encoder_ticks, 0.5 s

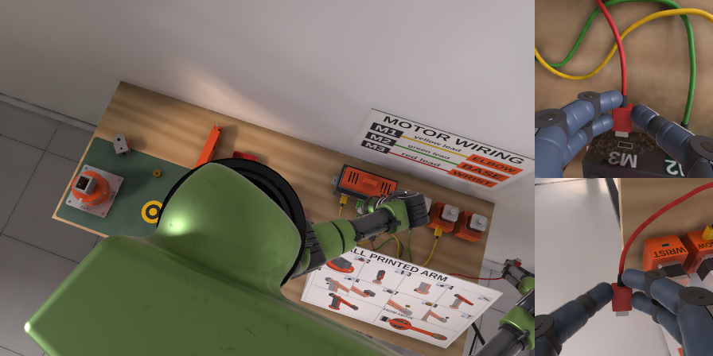R joints 14 -7 92 -16 -45 -105, 528 -290 135, 44 33 -84, -38 91 16, 10, tips 0 -17 144, 12 7 146, -12 12 146. L joints -29 9 62 -22 -94 -40, 434 62 35, 7 -13 -99, -29 95 -15, 10, tips 0 14 145, 12 -10 146, -12 -16 146. Torso joints 816. Base. Camera 53 148 1285, 21 18 -96, 64 -77 -1
2202,1972,3092,1871,1534,853,10,0,-17,144,12,7,146,-12,12,146,1720,2149,2755,1792,984,1591,10,0,14,145,12,-10,146,-12,-16,146,816,0,0,2048

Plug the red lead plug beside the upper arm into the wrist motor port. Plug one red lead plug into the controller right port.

2200,1973,3092,1868,1533,856,0,0,-7,141,12,0,143,-12,4,143,1723,2149,2754,1791,986,1589,0,0,4,141,12,-1,143,-12,-7,144,816,0,0,2048
